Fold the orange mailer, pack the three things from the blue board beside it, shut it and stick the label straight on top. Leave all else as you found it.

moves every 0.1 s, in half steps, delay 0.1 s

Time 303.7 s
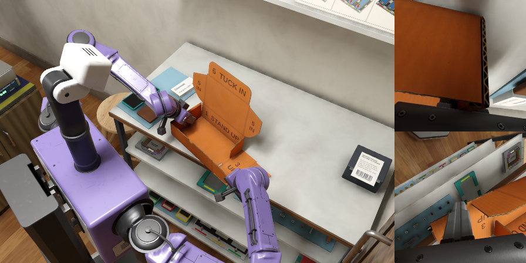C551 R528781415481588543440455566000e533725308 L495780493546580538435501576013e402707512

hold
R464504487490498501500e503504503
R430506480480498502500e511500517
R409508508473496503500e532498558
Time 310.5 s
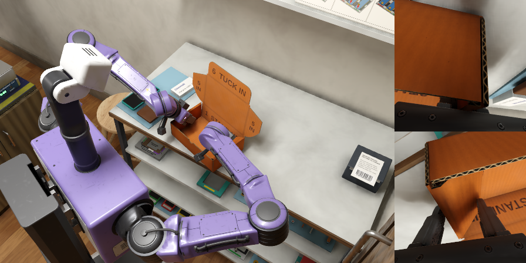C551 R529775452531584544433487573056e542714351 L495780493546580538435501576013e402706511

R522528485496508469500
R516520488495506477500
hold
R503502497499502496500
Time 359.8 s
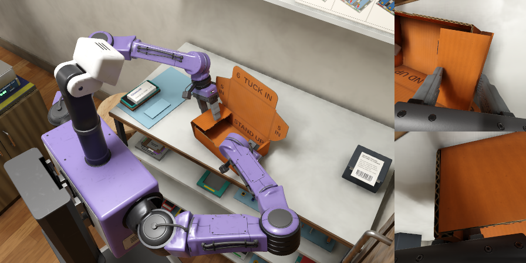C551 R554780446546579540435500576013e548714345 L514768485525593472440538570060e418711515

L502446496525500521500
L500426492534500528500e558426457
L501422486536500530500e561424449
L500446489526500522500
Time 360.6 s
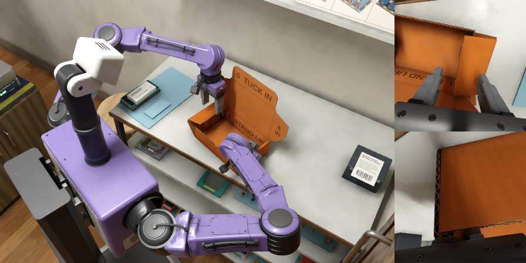C551 R554780446546579540435500576013e548714345 L514754483506600493435509575060e429697506

L516512482508502506460
L532526467514502512460
L540542458522502518461
L538552462523500519500e580506442
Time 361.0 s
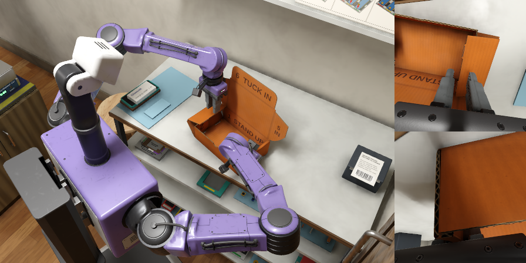C551 R553780446546579540435500576013e548714345 L515755482504600495435506576024e434696504

L521560478522502518500e564516454
L503562497519502515500e545522472
L481548523
L466528543503500500500
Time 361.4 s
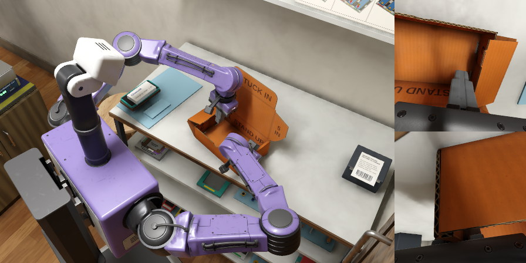C551 R554780446546579540435500576013e548714345 L520765476491599510437487576000e446698495

L455512558495500494500
L451506559492500494500e434510556
L451510559492500494500
L453516558492500494530
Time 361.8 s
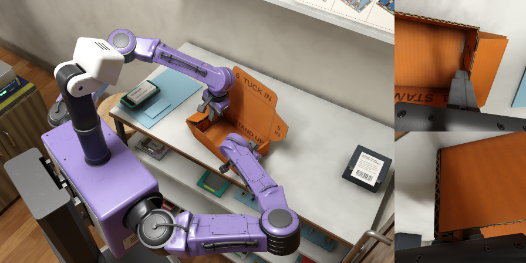C551 R554780446546579540435500576013e548714345 L514769485493599510437488576000e438699502

L453524558492500494500
L454530556492500494540
L458536552492500494526e439532537
L461542549492500494500
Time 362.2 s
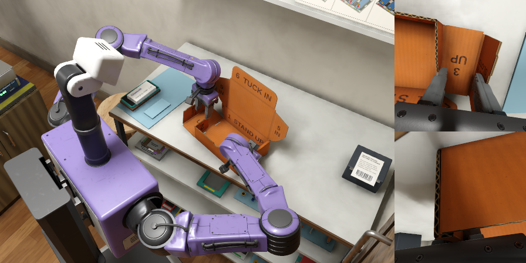C551 R554780446546579540435500576013e548714345 L505772494497600505436494577049e427702510

L467546541
L473546533496500496500
L481542523
L485536516
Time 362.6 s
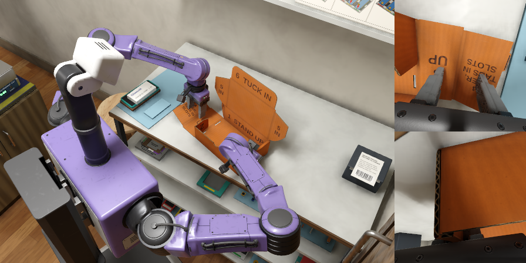C551 R553780446546579540435500576013e548714345 L499780502500600501436499577056e418707514

L493524510
hold
hold
hold
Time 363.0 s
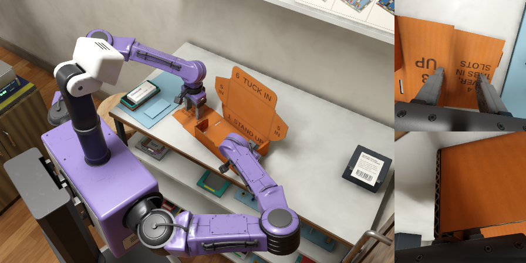C551 R553780446546579540435500576013e548714345 L497784504501600500436500577056e416709515

R503502500504500502500 L500502500497500500500
R503502500506500503500
R504502499510500505500 L501500499496500498500
R503502497511500506500 L503500497496500496500
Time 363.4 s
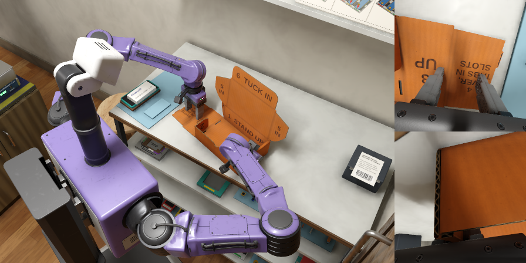C551 R553780446545579541435498576013e548715345 L497784504501600499436501577056e416710515

hold
hold
hold
R501502501
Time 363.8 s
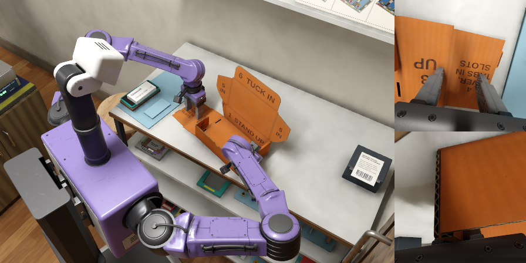C551 R554780446543579544435494576013e548715342 L498784504503600497436504577056e415710516

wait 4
R501502501500500497500
R501502501496500496500 L501496501497500500460
R500502503493500493500 L501464507489500491460e473502506
R500502503493500493500 L505428514477500481460e452502509
L519406529467500473480e452504509
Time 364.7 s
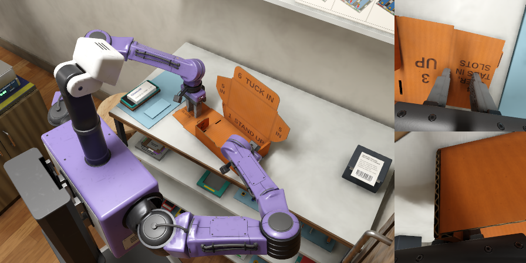C551 R554780446545579542435497576013e548715344 L498783504504600496436506577020e414710516

L535412544464500470500e471512507
L557440556464500470500e501522504
L573472564464500470500e530536503
L582500568463500472500
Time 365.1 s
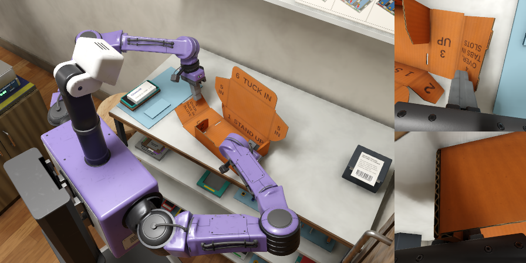C551 R554780446546579540435499576013e548714345 L503768510520595476439531573000e408712517

L588514571464500470500
L592522570466498472500
L594526560469498472500
L593534520474498478500
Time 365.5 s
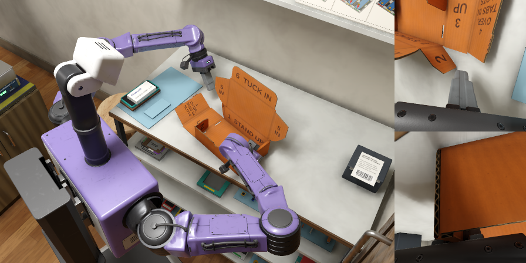C551 R554780446546579540435500576013e548714345 L517768523535583457447556564000e420720516

L592540472482500484500
L585542427e562536467
L580540404
L573538394
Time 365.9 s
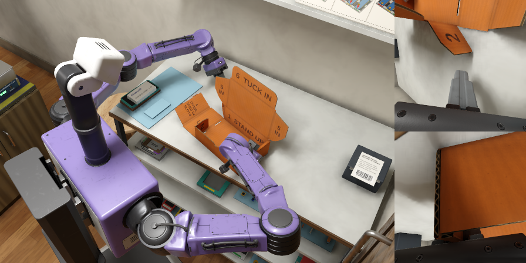C551 R554780446546579540435500576013e548714345 L531774524544573447453569556000e436728509

L569538398
L548528425
L526516460
hold
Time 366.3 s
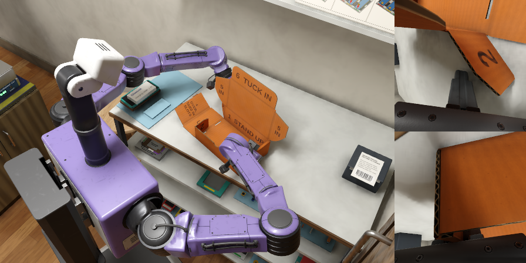C551 R554780446546579540435500576013e548714345 L545781505544572446454569556000e443730505

hold
hold
L483494513
L465488527
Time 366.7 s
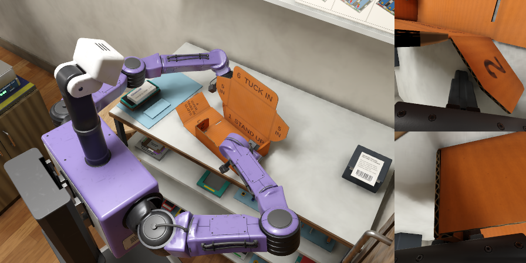C551 R554780446546579540435499576013e548714345 L545781503544572447454569556000e443730505

L450482538
L445484538e446492533
L430490530e428496540
L414494522
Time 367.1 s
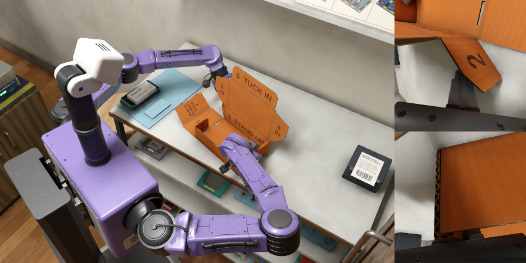C551 R554780446546579540435500576013e548715345 L538779508544572447454569556000e436728510

L412496508
L420500493
L437500479
L451500477
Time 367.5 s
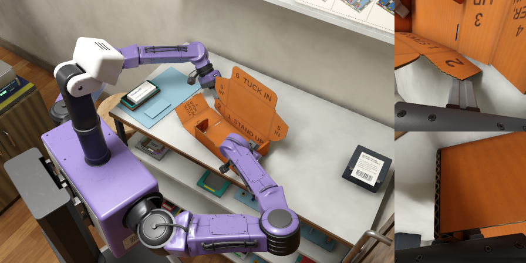C551 R554780446546579540434500576013e548714345 L524778511545572447454569556000e420727516

L470500482
hold
hold
hold
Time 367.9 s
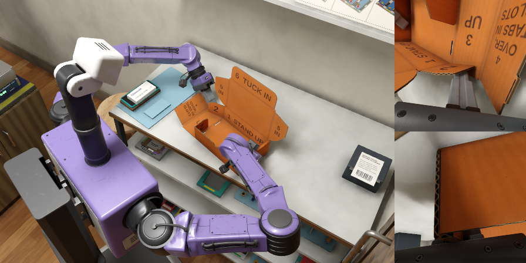C551 R554780446546579541434500575013e548714345 L518778507545572447454569555000e412726518

hold
hold
L487500480
L476502459500500497500e463502507
L477502434506496492500e450500508
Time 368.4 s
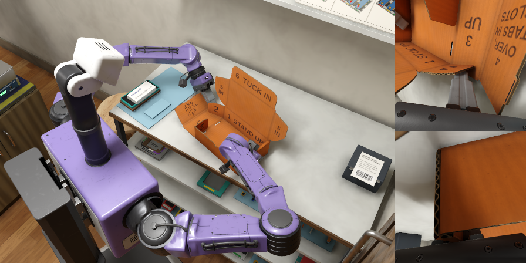C551 R554780446546579541435500576013e548714345 L517778507544572447454569556000e412726518

L490500425512492486500e456494505
L505498432519490485500e470488503
L515500448520490487500
L520508457522490488500
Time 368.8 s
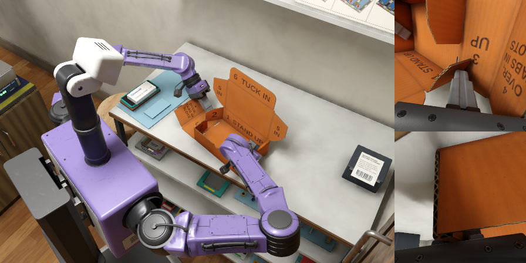C551 R554780446545579541433500574013e548714344 L515777496550573454456568559000e404724519

L523512463520490487500
L524516464523488490500
L527516464529486493500
L532514467533486494500
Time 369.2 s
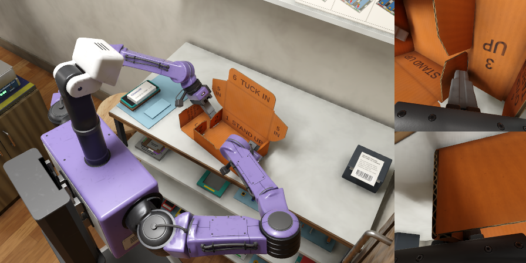C551 R554780445545579542433500574013e548714344 L518776490556576468456560567000e405720519

L539504475534486496500
L543500479534488501500e569460480
L547500481534488507500e579462473
L553500489529490508500e585470468
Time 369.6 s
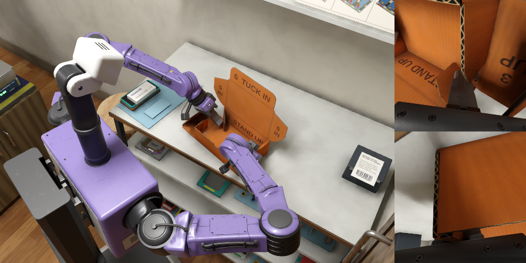C551 R554780446546579540434500575013e548714345 L523778485559580485453549573000e414713517

L552500498524492508500e576476467
L537498504515494505500e548484478
Le525494488
L506500503
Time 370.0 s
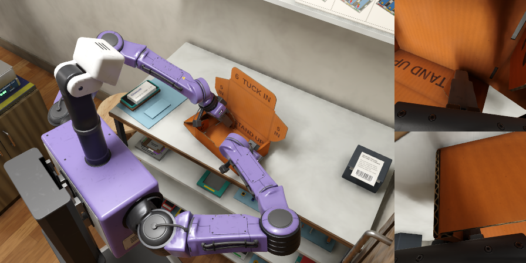C551 R554780446546579540435499576013e548714345 L532778484555584503446533578000e427708512

L497500503
L472500505490504495500
L445500508481506491500
L427500521471510489500
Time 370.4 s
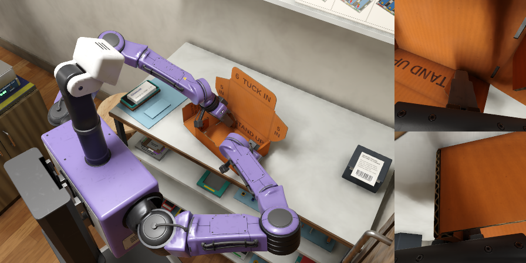C551 R554780446546579540435500576013e548714345 L532778484555584504446532578000e426708512

L426502535466510490500
L433502557462512494500e389554527
L439494570462512497500e402556518
L441462566462512500500
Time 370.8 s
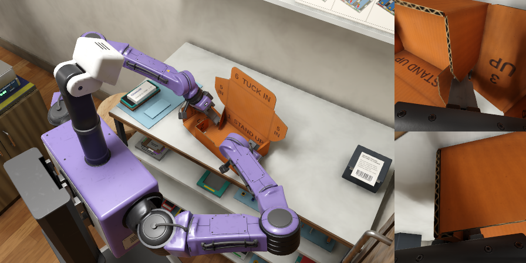C551 R554780446546579540435500576013e548714345 L519778489559579485453550573000e407714518

L439428551465512503500
L426420550469512504500
L413438559470512506500
L402468571470512506500
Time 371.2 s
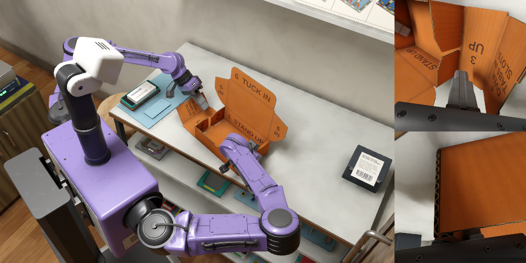C551 R554780446546579540435500576013e548714345 L508769499557574464457564564000e393719519

L402492577467512506500
L419530572470512506500
L443562556473510506500e496530501
L488584511483508505500e521530508
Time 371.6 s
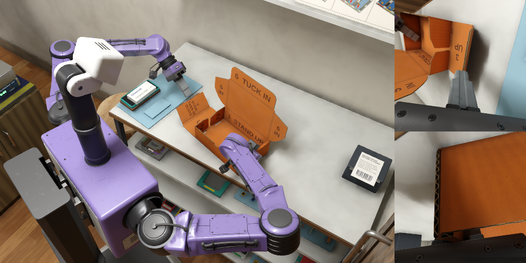C551 R554780446546579540435500576013e548714345 L491766512552567448459573554000e382722517

L524582470
L534556457
L521528472
hold
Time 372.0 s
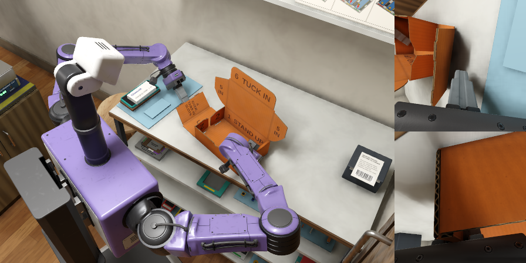C551 R554780446546579540435500576013e548714345 L492780511549564441459577550000e387726518

hold
hold
L518504478500498500500
L531506457
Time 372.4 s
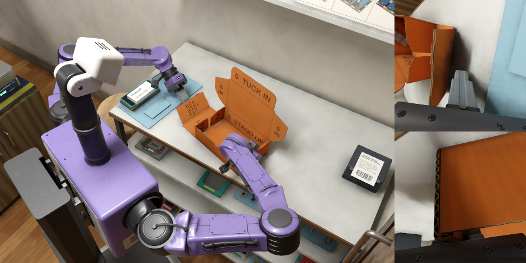C551 R554780446546579540435500576013e548714345 L492781510549564441459577550000e387726518

L536498450500498500500
L530482461
L527468467503498503500
L528462466505500506500
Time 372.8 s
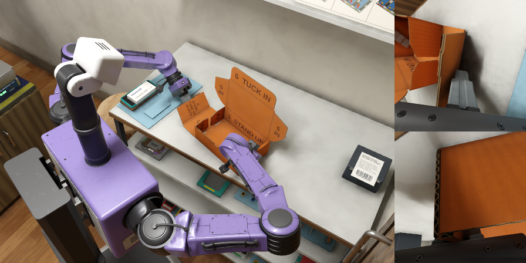C551 R554780446546579540435500576013e548714345 L498780503549564442459577549000e390725519

L534462460511500509500
L537466455514500512500e540476501
L539472453518500513500
L540480452516500515500
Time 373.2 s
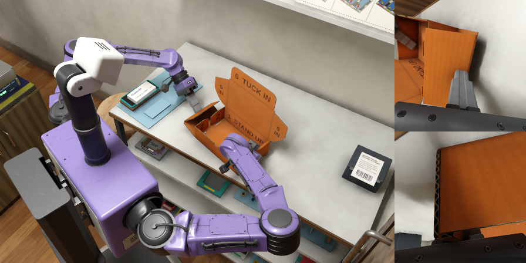C551 R554780446546579540435500576013e548714345 L503774497547570446455572553000e395721519

L537492455
L533502459
L522512471
hold
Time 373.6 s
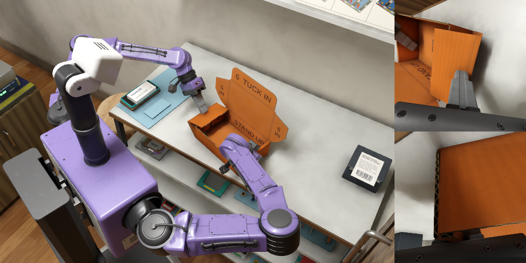C551 R554780445547579539435500576013e548714345 L508769491542576452450564558000e402716519

L508522488499502501500
L505522493
L491520508
L476516527499502501540
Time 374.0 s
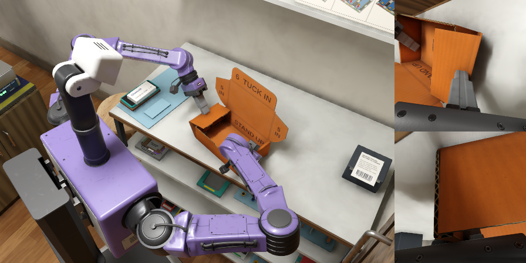C551 R554780445547579539435500576013e548714345 L509768489543576452450564558000e403716519

L464512541499502501540
L464506541500500500540
L475500532500500500539
hold
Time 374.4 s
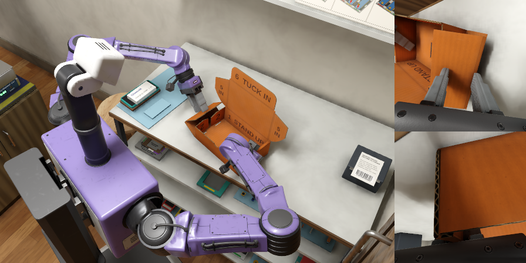C551 R554780446546579540435500576013e548714345 L504770495542577451450564558040e398717519

hold
hold
hold
hold
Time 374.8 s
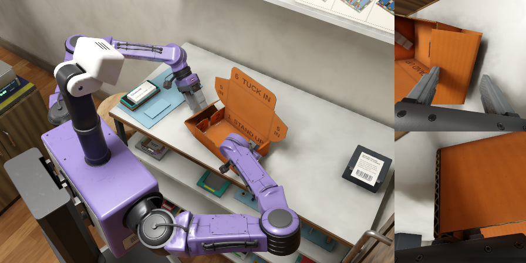C551 R554780446546579540435499576013e548714345 L503770497542577451450564558069e397717519

L485514511490498493460
L475528520484498485460
L469546526478498482460
L479550519481500482471
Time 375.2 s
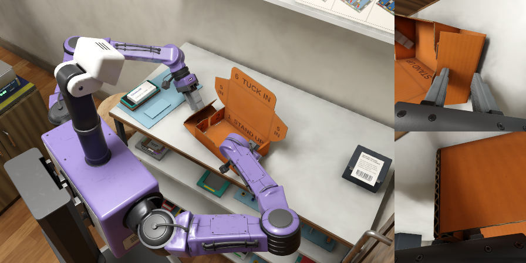C551 R554780446546579540435499576013e548714345 L501771498545573448452568555029e394719519

L497546503488500490500
L513530485
L525502471499500499500e520510504
L530478464
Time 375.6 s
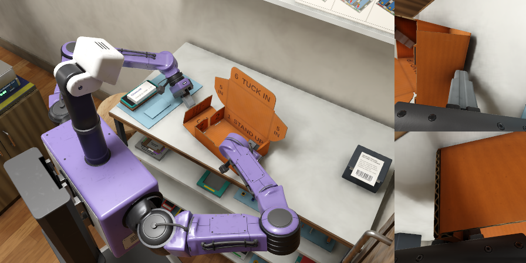C551 R554780446546579540435500576013e548714345 L499779500550564442458577549000e391724519

L533464462
R499502501501500499500 L533464459
L531472463
L528476463
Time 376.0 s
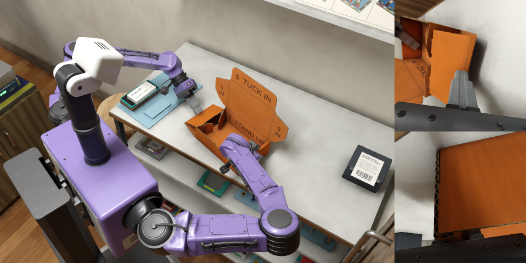C551 R554780445547579540435500576013e548714345 L503774495550565443458576549000e394723519

R494502508 L524484467
L522488471497500500524
L519490474
L518492475500500500540
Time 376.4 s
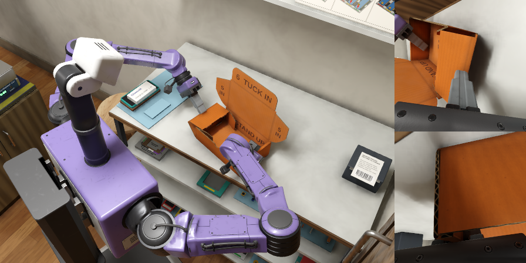C551 R554780445547579539435500576013e548714345 L506769492550565443458576549000e396721519

L518494475500502500530
L518496475
hold
L512504483494500497500
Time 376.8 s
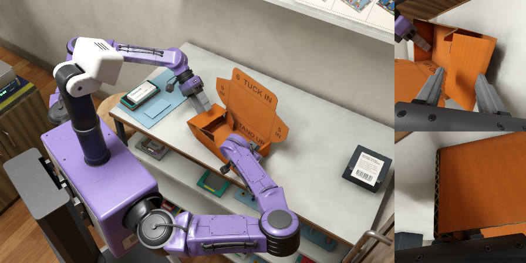C551 R554780445547579540435500576013e548714345 L508766489549566443457575550054e398719519

hold
hold
hold
L488500511
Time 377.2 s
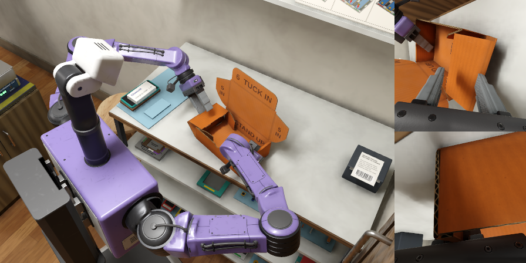C551 R554780445547579539435500576013e548714345 L509765489550566443457575550054e399719519

L470490533497500497460
L451486556497500497460
L441488569499500499460
L441506569499500499486
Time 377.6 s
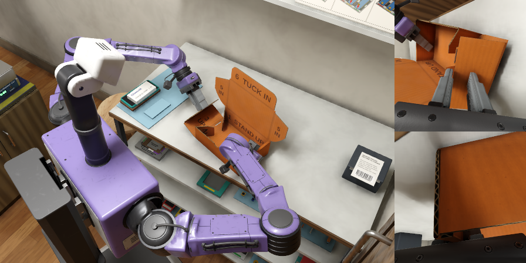C551 R554780446546579540435500576013e548714345 L505764493550565442458576549014e394719519

L447526563
L456552552e470526497
L467572538
L485584516
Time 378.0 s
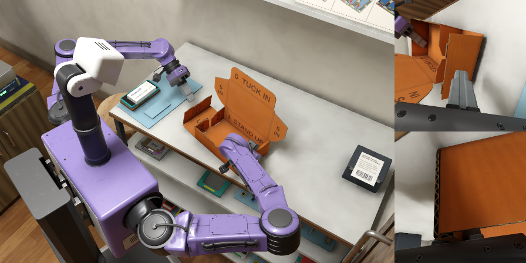C551 R553780446546579540435500576013e548714345 L495767504551564442459577549000e386721518

L500584503
L506560495
hold
hold
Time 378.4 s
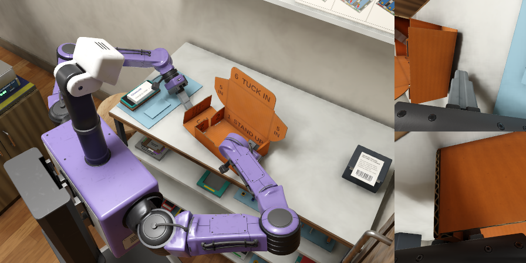C551 R553780446546579540435500576013e548714345 L494781506550564442459577549000e387725518

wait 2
L500500500
R503502500503500500500
R501502499508500506500
R503502497514500509500
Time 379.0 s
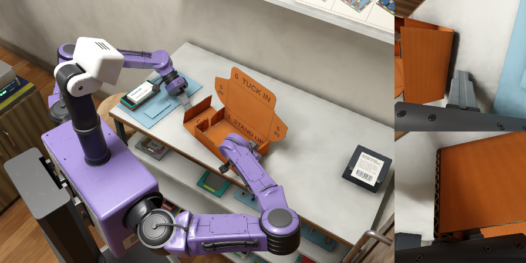C551 R554780446546579540435500576013e548714345 L494782506550564442458577549000e387726518

R503502497517500512500
R503500497514500509500 L510500488
L528502466
L544500448
